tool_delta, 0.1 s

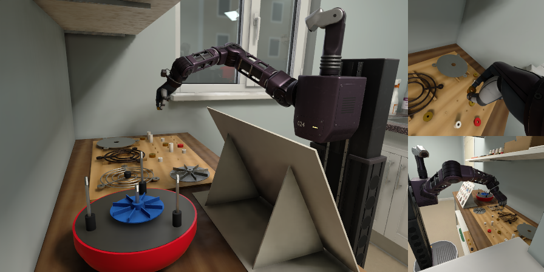R -186 171 1128, -20 97 -16, -61 1 79, 6, tips 13 25 104, 13 49 106, 6 37 53, -9 35 48, -18 35 43. Base. Camera 375, 1 25 97, 100 -2 0

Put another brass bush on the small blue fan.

R500500500500500500494t501512497i502488496m500500500r500500500l500500500 B511507555
